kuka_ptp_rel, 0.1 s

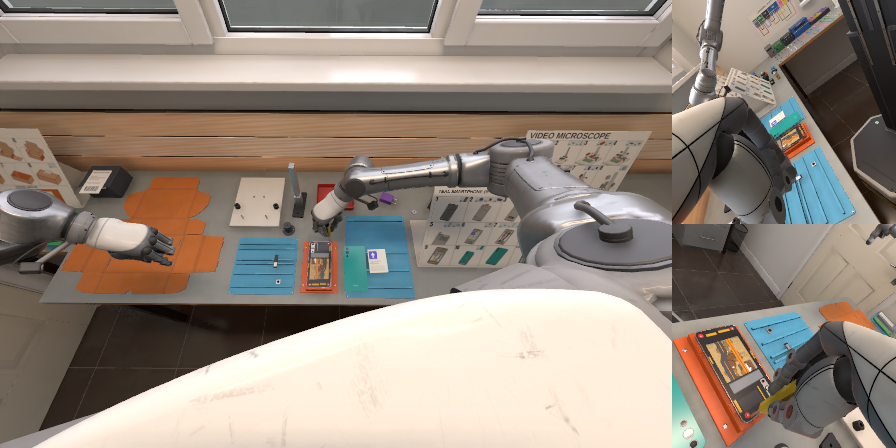R joints 43 48 -73 106 83 -45 -47, 491 -115 121, 0 1 -100, -18 98 1, 4, tips 17 38 134, 26 59 135, 8 58 135, -11 38 70. L joints 53 79 -88 96 -38 57 67, 451 300 273, -6 -17 -98, 31 94 -17, 0, tips 23 -48 87, 19 -52 135, 6 -47 80, -11 -44 71. Torso joints 911. Base. Head -18 60. Camera 120 -20 829, 47 -16 -87, -31 -95 0

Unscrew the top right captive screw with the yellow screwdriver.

R: PTP_REL {A1 -6.18, A2 -1.26, A3 4.16, A4 2.03, A5 -14.24, A6 -1.48, A7 15.55}
R: GRIP(0.0)
